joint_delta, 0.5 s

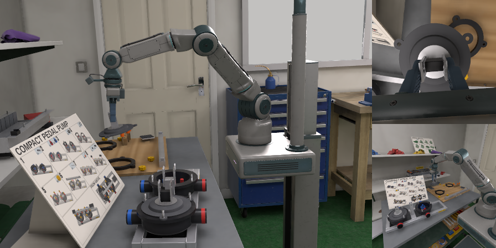R joints -35 38 -36 74 22 70 -11, 649 133 1100, 8 0 -100, 16 -99 1, 36. Torso joints 545. Base. Camera 434 1627 1399, -5 -97 -22, -100 6 -4

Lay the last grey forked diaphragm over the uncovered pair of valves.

R421413578634485425302464 B500500500
